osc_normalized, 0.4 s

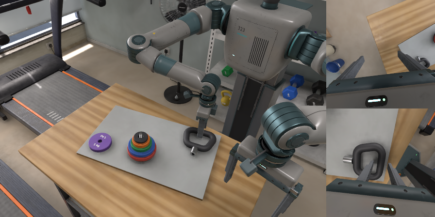R 420 14 890, 0 0 -100, -91 -40 0, 54. L 687 356 1117, 0 0 -100, 0 -100 0, 128. Base. Camera 1069 415 1698, -52 -52 -67, -72 70 1

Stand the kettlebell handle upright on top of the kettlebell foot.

[-0.003, 0.003, -0.035, -0.004, 0.002, -0.001, 0.79, 0.000, 0.000, 0.000, 0.000, 0.000, 0.000, -1.00, 0.000, 0.000, 0.000]
